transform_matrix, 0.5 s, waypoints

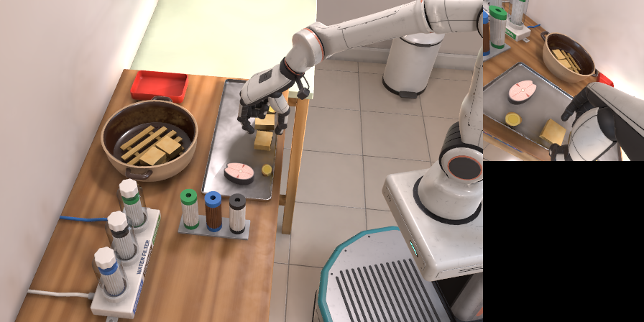R 485 -269 60, -12 4 -99, 93 -35 -12, 33, tips 21 29 176, 22 105 178, 9 61 106, -14 57 94, -30 56 85. Base. Camera 748 704 1048, -14 -65 -74, -98 19 1
matrix: 0.352 0.929 -0.115 0.485 0.936 -0.350 0.039 -0.269 -0.004 -0.121 -0.993 0.060; gripper: 0.033; thumb: 0.021 0.029 0.176; index: 0.022 0.105 0.178; middle: 0.009 0.061 0.106; ring: -0.014 0.057 0.094; little: -0.030 0.056 0.085
base: 0.000 0.000 0.000

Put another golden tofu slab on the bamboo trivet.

matrix: 0.353 0.929 -0.111 0.488 0.936 -0.352 0.030 -0.270 -0.012 -0.114 -0.993 0.028; thumb: 0.021 0.028 0.176; middle: 0.009 0.061 0.105; little: -0.031 0.056 0.085
